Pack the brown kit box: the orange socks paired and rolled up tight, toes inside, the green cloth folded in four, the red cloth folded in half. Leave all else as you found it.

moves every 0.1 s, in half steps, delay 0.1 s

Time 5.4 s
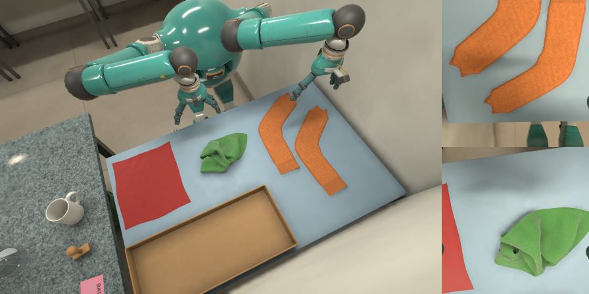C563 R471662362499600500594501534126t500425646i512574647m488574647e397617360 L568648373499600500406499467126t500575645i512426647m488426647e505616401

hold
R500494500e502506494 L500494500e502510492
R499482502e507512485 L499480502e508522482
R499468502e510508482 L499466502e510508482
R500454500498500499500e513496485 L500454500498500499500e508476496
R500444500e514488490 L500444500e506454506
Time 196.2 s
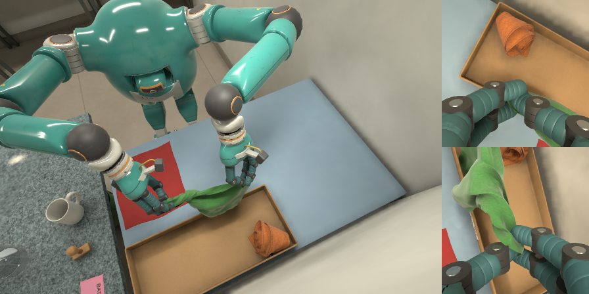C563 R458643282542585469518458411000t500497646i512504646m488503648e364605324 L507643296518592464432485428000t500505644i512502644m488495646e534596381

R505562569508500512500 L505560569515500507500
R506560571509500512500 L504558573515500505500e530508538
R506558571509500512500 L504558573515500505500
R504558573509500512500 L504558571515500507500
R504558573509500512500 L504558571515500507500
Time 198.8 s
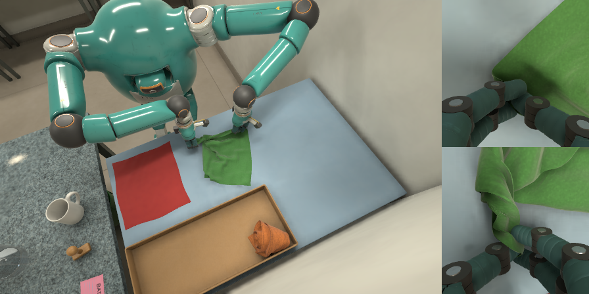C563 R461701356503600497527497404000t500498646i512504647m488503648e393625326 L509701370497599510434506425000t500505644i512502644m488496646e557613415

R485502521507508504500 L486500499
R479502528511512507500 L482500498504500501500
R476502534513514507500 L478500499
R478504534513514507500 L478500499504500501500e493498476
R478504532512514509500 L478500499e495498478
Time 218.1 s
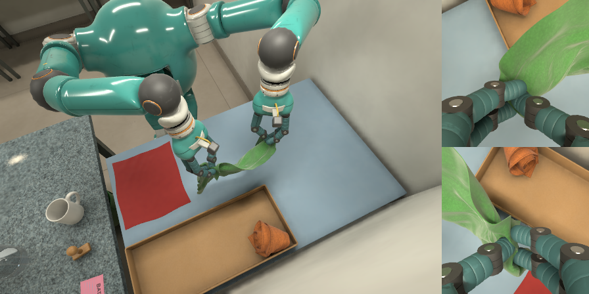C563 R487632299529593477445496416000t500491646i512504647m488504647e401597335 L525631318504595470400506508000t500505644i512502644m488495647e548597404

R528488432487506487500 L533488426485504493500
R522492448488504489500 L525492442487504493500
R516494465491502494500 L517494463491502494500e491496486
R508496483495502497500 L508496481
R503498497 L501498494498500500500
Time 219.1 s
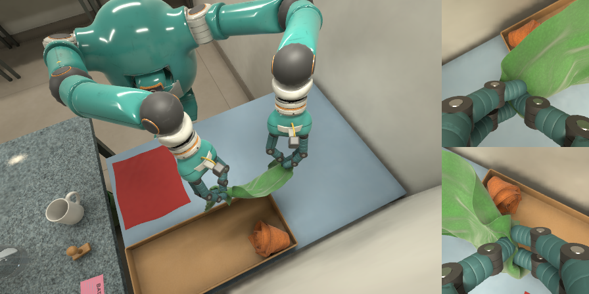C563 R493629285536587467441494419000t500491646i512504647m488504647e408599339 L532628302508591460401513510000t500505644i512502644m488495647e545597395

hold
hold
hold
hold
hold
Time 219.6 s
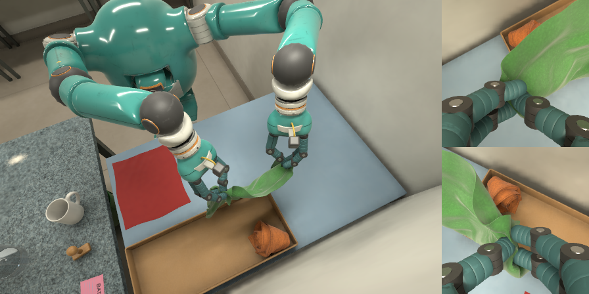C563 R493629285536587467441494419000t500491646i512504647m488504647e408599339 L532628302508591460401513510000t500505644i512502644m488495647e545597395

hold
hold
hold
hold
hold
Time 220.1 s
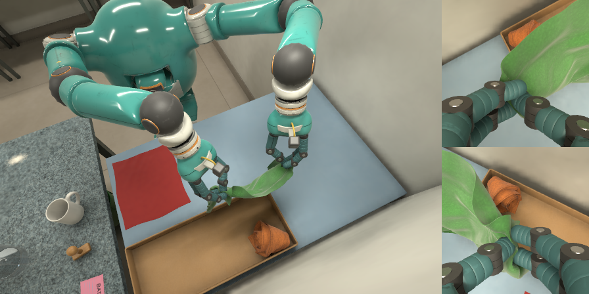C563 R493629285536587467441494419000t500491646i512504647m488504647e408599339 L532628302508591460401513510000t500505644i512502644m488495647e545597395

hold
hold
hold
hold
hold
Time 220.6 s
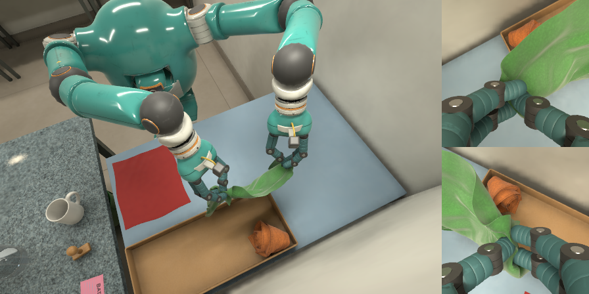C563 R493629285536587467441494419000t500491646i512504647m488504647e408599339 L532628302508591460401513510000t500505644i512502644m488495647e545597395

hold
hold
hold
hold
hold
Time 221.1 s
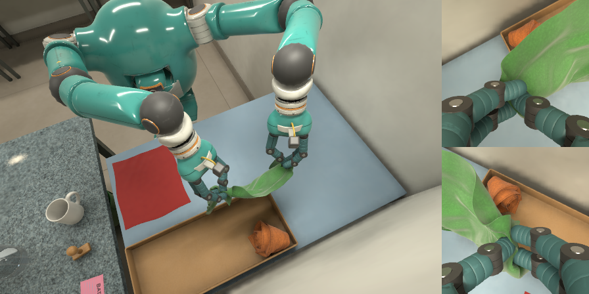C563 R493629285536587467441494419000t500491646i512504647m488504647e408599339 L532628302508591460401513510000t500505644i512502644m488495647e545597395

hold
hold
hold
hold
hold
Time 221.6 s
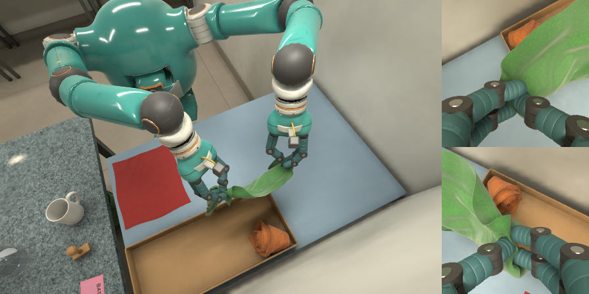C563 R493629285536587467441494419000t500491646i512504647m488504647e408599339 L532628302508591460401513510000t500505644i512502644m488495647e545597395

hold
hold
hold
hold
hold
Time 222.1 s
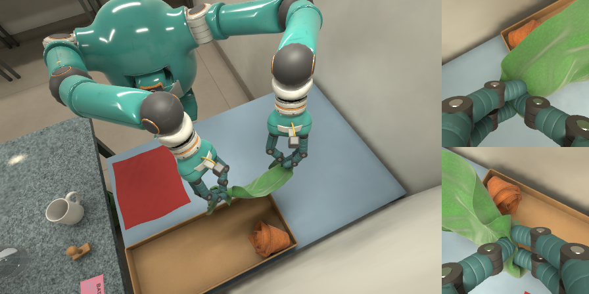C563 R493629285536587467441494419000t500491646i512504647m488504647e408599339 L532628302508591460401513510000t500505644i512502644m488495647e545597395

hold
hold
hold
hold
hold
hold
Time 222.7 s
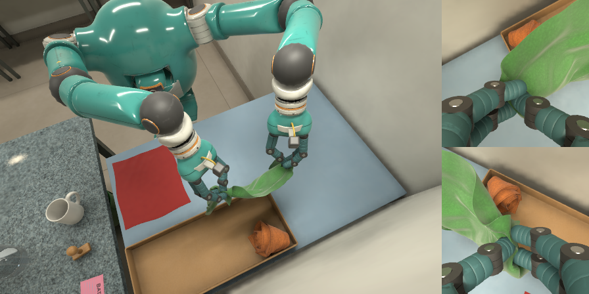C563 R493629285536587467441494419000t500491646i512504647m488504647e408599339 L532628302508591460401513510000t500505644i512502644m488495647e545597395

hold
R499508506499498504500 L499502506502502500500
R497516512500496508500 L497504514504504499500
R495528521500496516500 L495506523508506500500
R495538530499496520500 L491510529512508501500
R494544536501496521500 L490518535514508501500
R490548537506496518500 L487528538514506501500
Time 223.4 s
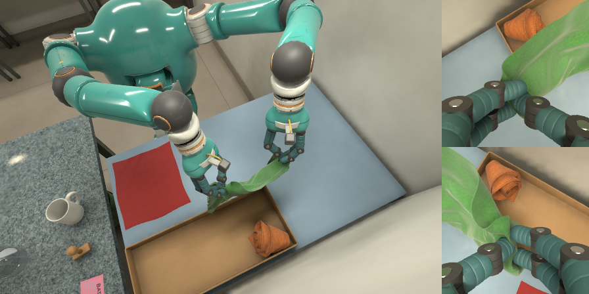C563 R492635290528590468445487417000t500491646i512504647m488504647e410600340 L531630307507593465402513515000t500505644i512502644m488495647e545597396

R486552542511496513500 L486540542514504503500
R484556545514498509500 L484550545513502505500
R484556545517500508500 L483554547513500505500
R484556545517500508500 L483552547511500507500
R483556547517500506500 L483554547511500507500
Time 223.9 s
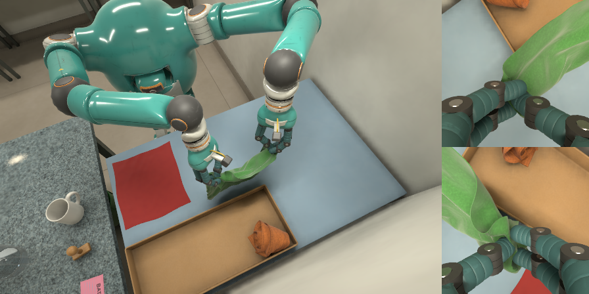C563 R488650301518596478448490415000t500491646i512504647m488504647e407604336 L527641319503597477402508519000t500505644i512502644m488495647e549600402

R481556547515500505500 L481554547511500505500
R481554549511500505500 L479554549509500504500e511508525
R479552549509500504500 L479552549509500504500e510506527
R478554550511500505500 L479552549509500504500e509506525
R479554549511500507500 L479552549509500504500
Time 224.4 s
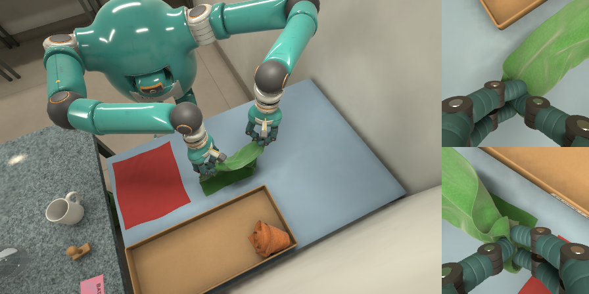C563 R482665315513599489449497414000t500491646i512504647m488504647e401610331 L521656332499599486402501520000t500505644i512502644m488495647e553603409

R479552549511500507500 L479552549507500504500
R479552549509500504500 L478552550507500504500
R479552549509500504500 L479552549509500504500
R480550545509500504500 L480550545509500504500
R484540535507500504500 L484538535
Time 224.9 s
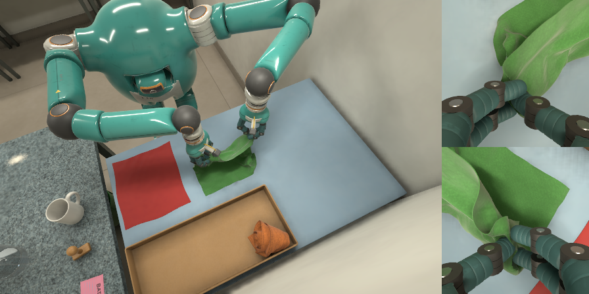C563 R476679329508600498449503414000t500491646i512504647m488504647e397618328 L515671346495600494402497520000t500505644i512502644m488495647e555606415

R488526524506500501500 L490526524504500501500
R495512511504500501500 L495512513
L497504503
R500500500
hold
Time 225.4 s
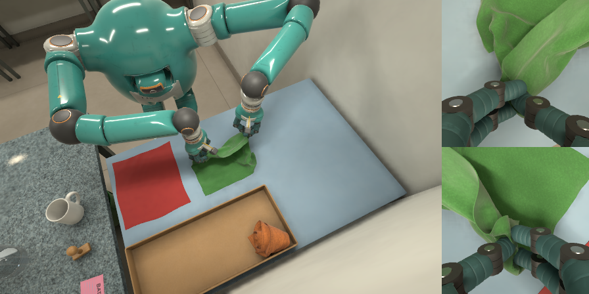C563 R474686335506600503449506414000t500491646i512504647m488504647e395621327 L513677352494600497402495519000t500505644i512502644m488495647e556607417

hold
R497500505 L497500505502500502500
R491502512502500500500 L491500512503500503500
R483502521504500501500 L483502521506502501500
R475502529503500503500e483496494 L475504529508502502500
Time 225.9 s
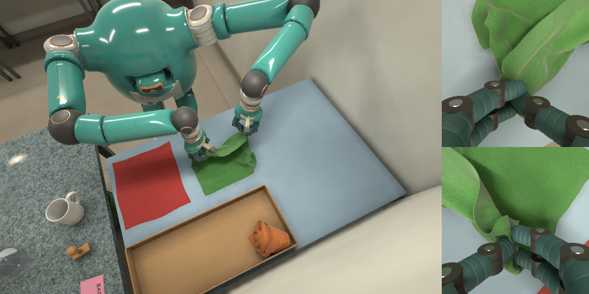C563 R472686337506600504449507414000t500491646i512504647m488504647e395621327 L511677354493600499402493519000t500505644i512502644m488495647e556607417

R470504534505500503500e481494494 L470504532507500504500
R469504536505500503500 L470502534509500506500
R469504536505500503500 L470502534509500504500
R470504534506500501500 L470504534509500504500
R472504535506500501500 L470504534509500504500
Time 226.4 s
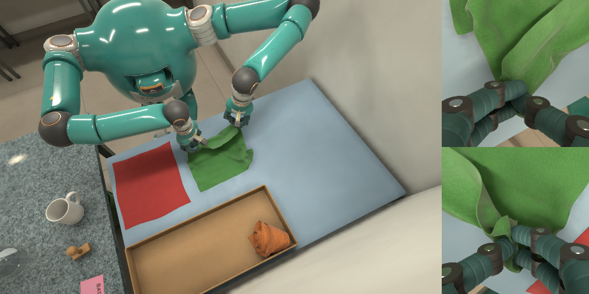C563 R464687346504600508448509415000t500491646i512504647m488504647e390621325 L503678363489599507403488519000t500505644i512502644m488495647e556607417

R472504535505500503500 L472502535509500504500
R477504530505500503500 L477502528507500504500
R485502519 L483502519505500503500
R491500510 L491502510
R497500503
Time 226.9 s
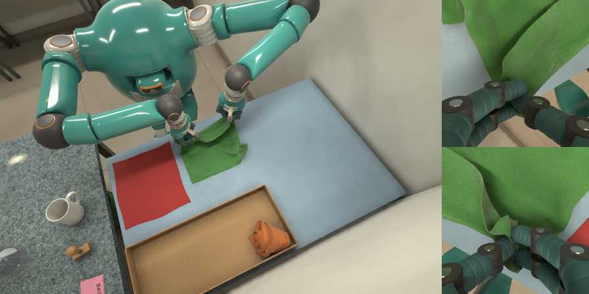C563 R458688354502599512448511415000t500491646i512504647m488504647e386621324 L497678371486598513403484518000t500505644i512502644m488495647e556607417

L500500500
hold
hold
R504488493 L504488493498502500500
R508474483498500498500 L506474483496502499500e496486499
R511454468495502497500 L513456470494504499500
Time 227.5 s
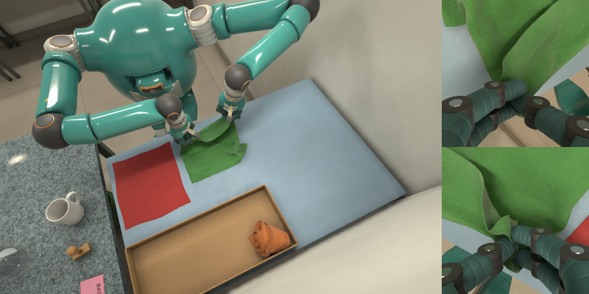C563 R458686353503599512448512415000t500491646i512504647m488504647e386621324 L497677370486598512403484519000t500505644i512502644m488495647e556607417

R516438456493502496500 L518438457492506498500
R519428451493500494500 L520428449490508498500
R520424449493500494500 L520424449488508497500
R522422448493500494500 L522424450488508497500
R522424448491500494500 L522424448490508500500
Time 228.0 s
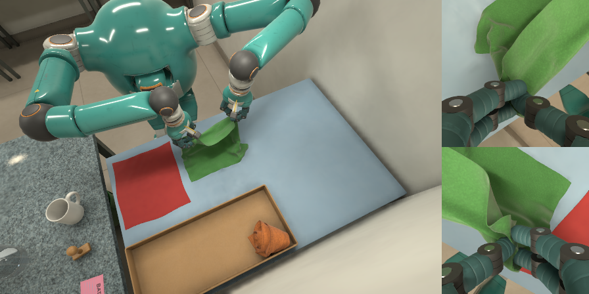C563 R463668340507600506448509415000t500491646i512504647m488504647e385612325 L502659357489599504404488526000t500505644i512502644m488495647e554603415

R521428443489500493500 L521428441488510497500
R521434435487500493500 L522434437485512495500e485478474
R522440429486500491500 L522440431481514492500
R523444425482500490500 L523444425480516489500
R524446423479500491500 L524448423480516489500
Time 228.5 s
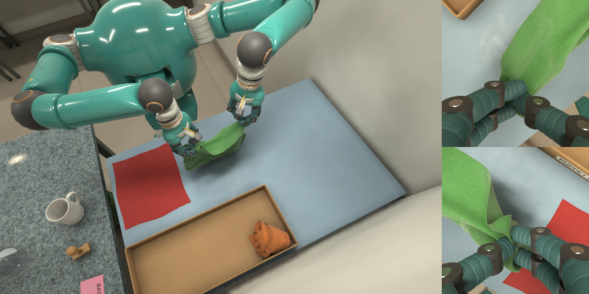C563 R470649322515599495449503414000t500491646i512504647m488504647e387603327 L508640339493599491408497538000t500505644i512502644m488495647e551598409

R524446423479500491500 L524446423477516491500
R524450423482500490500 L525450424478516489500
R524456423482500490500 L524456423478516489500
R524474421481500492500 L524472421480514489500e482492469
R524490423483500492500 L526490420482510490500e482496469
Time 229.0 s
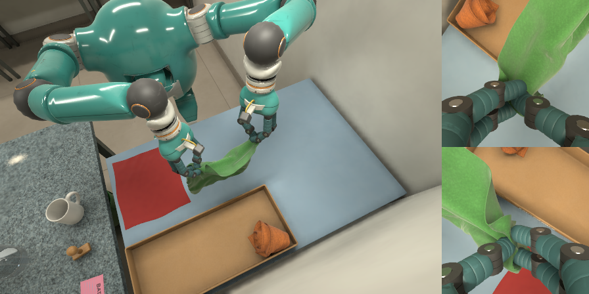C563 R476636300523595478448492415000t500491646i512504647m488504647e392598331 L515627318499596472415514551000t500505644i512502644m488495647e546596399

R524500423483500492500 L526502420484508490500
R524508423483500492500 L526508420484508490500
R522512431485500495500 L525514428486506491500
R519522443487500495500 L521522441488506491500
R515532462491500496500 L515534460
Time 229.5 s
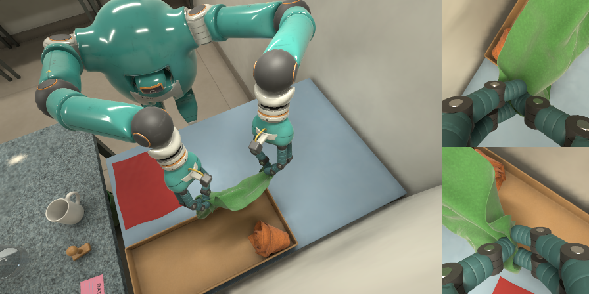C563 R483638280528589465448484416000t500491646i512504647m488504647e400601333 L522628296505591459421528554000t500505644i512502644m488495647e541597389

R506544481 L507542477496502499500
R502540492 L502540490
R500530498 L501528496498500500500
R500516500 L502516500
L500506500
